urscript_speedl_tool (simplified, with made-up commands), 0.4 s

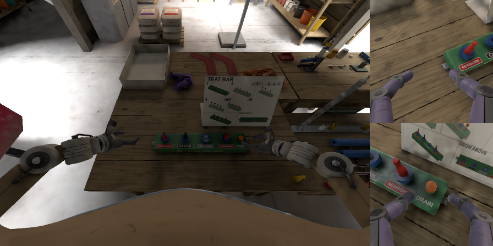R 320 612 297, -27 76 59, 91 0 42, 58, tips 0 -38 146, 0 36 147. L -256 558 291, 24 77 60, 93 0 -37, 62, tips 0 39 146, 0 -39 147. Base. Head 0 57. Camera 738, 0 84 54, 100 0 0

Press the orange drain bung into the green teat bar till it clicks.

right: speedl(in_tool([0.002, -0.002, -0.123, 0.01, 0.00, -0.02]), a=5)
right: rq_move(135)
right: set_thumb([0.000, 0.000, 0.000])
right: set_index([0.000, 0.000, 0.000])
left: speedl(in_tool([-0.011, -0.003, -0.011, 0.00, 0.00, 0.00]), a=5)
left: rq_move(130)
left: set_thumb([0.000, 0.000, 0.000])
left: set_index([0.000, 0.000, 0.000])
set_base([0.000, 0.000, 0.000])
set_head([0.00, 0.00])
